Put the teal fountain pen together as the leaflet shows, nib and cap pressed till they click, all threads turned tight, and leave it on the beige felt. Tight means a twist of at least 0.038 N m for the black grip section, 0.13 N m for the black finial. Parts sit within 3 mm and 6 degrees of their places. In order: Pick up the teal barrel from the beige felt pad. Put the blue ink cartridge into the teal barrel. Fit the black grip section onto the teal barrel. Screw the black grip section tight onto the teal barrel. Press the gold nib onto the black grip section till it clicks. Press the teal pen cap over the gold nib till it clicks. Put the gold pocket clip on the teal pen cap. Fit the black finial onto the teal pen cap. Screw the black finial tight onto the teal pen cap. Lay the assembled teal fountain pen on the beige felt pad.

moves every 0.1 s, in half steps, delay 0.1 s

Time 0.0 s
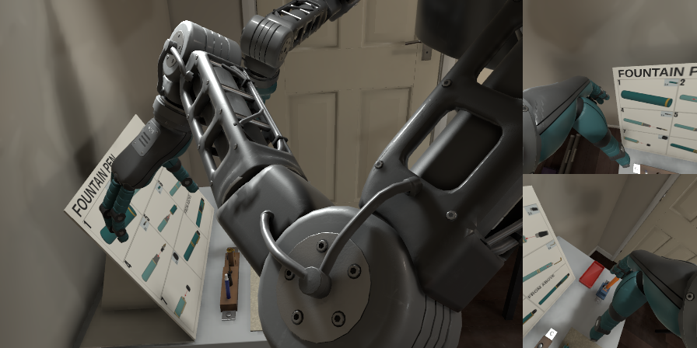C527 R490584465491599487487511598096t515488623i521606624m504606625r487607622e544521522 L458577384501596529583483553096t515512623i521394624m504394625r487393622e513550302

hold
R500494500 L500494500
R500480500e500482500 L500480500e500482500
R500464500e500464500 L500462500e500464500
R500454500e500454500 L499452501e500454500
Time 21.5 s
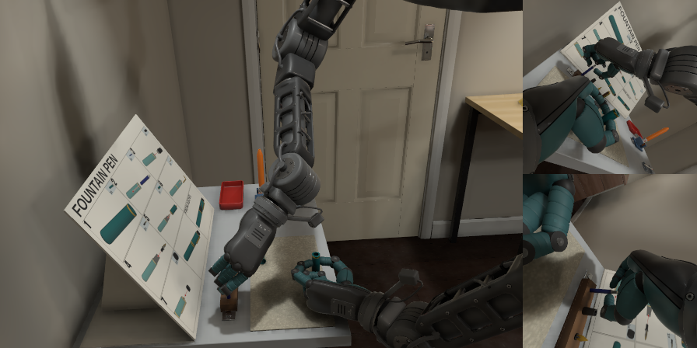C527 R477628401438577515476500403004t518533607i518561608m506543574r490540567e520546497 L518628413481500598598500519003t518467607i518442607m506455563r490457556e587557338

Rt500501500i501495500
Rt500497500i500495500
Ri500495500
Ri500495500
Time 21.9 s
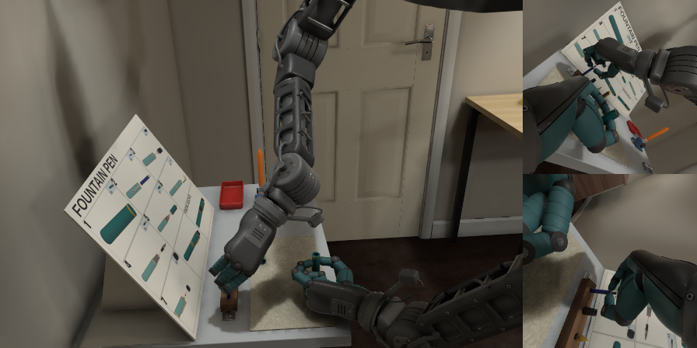C527 R477628401438577515476500403001t518534607i519556608m506543574r490540567e520546497 L518628413481500598598500519003t518467607i518442607m506455563r490457556e587557338

Rt500503499i500499499m500500499r500500499
Rt501506498i501498498m500500497r500500497
Rm500500497
Rt500504499i500497499m500500497r500500497
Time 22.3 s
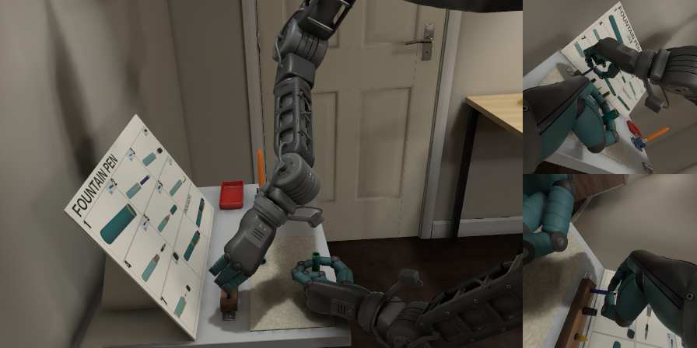C527 R477628401438577515476500403000t518534606i519553607m506543573r490540565e520546497 L518628413481500598598500519003t518467607i518442607m506455563r490457556e587557338

Ri500496498m500500497r500500497
Rm500500497r500500497
Rt500504499i501496498m500500497r500500497
Rm500500497r500501497
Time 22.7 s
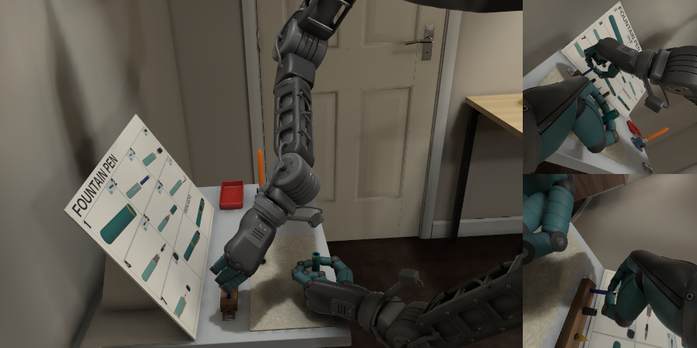C527 R477628401438577515476500403000t517535606i519553608m506543568r490540561e520546497 L518628413481500598598500519003t518467607i518442607m506455563r490457556e587557338

hold
R500488500m500501498r500501498
R500468500
R509448503e487482522
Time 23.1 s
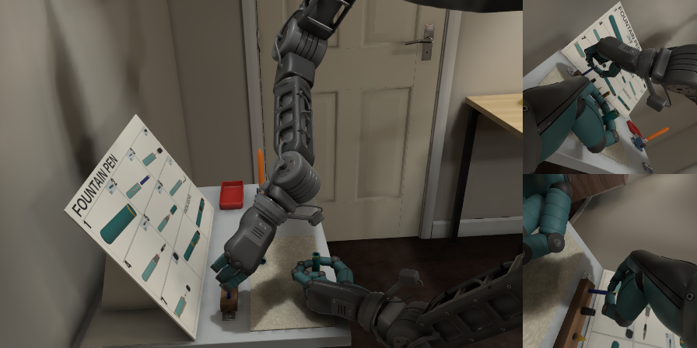C527 R477626401438577515476500403000t517535606i519553608m506544565r490542558e520546497 L518628413481500598598500519003t518467607i518442607m506455563r490457556e587557338

R523436506e491480530
R546428511e500484536
R565424514e510488539
R584438519e520496537 Lt500495497i501504499
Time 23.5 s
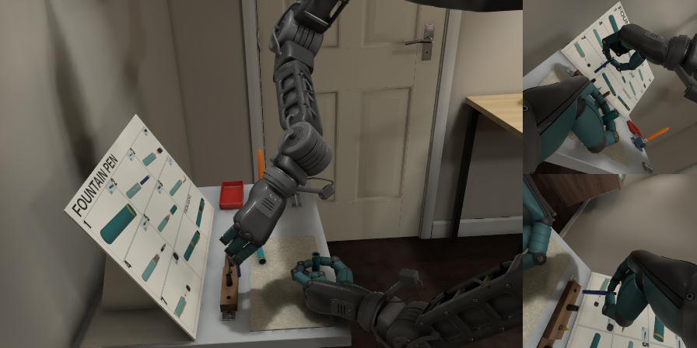C527 R484613403438577515477500403000t517535606i519553608m506544565r490542558e518542503 L518628413481500598598500519003t518467607i518442607m506455563r490457556e586557338

R597458523e533504531
R607482525e543514526
R609494525e548516521
R597508521e545516513 L500502500
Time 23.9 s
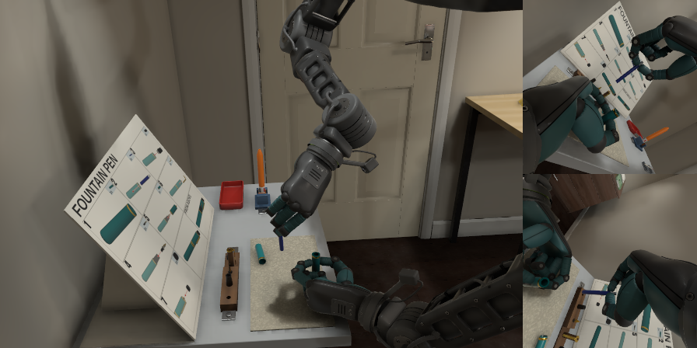C527 R504605408438577515477500403000t517535606i519553608m506544565r490542557e524542510 L518628413481500598598500519003t518466606i519441608m506455563r490457556e586557338

R578518516t501502499i500497498r500501500e537514506
R546518511r500500501
R519510505m500500501r500500502
Rm500500502
